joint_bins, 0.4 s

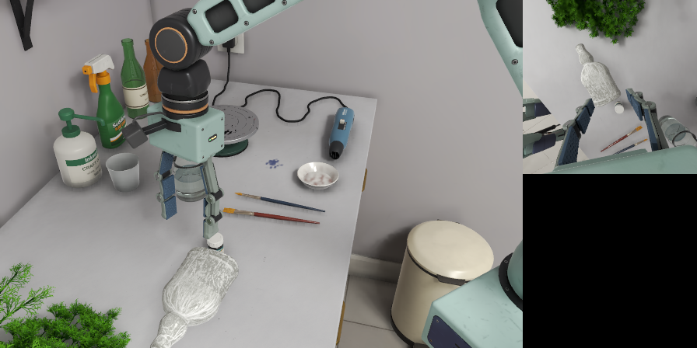R joints -37 31 7 91 2 57 105, 412 373 152, -4 8 -100, 89 45 0, 73. Torso joints 267. Camera -158 570 659, 70 -40 -58, -50 -87 0

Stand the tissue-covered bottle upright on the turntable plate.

75 140 118 122 80 141 167 254 128
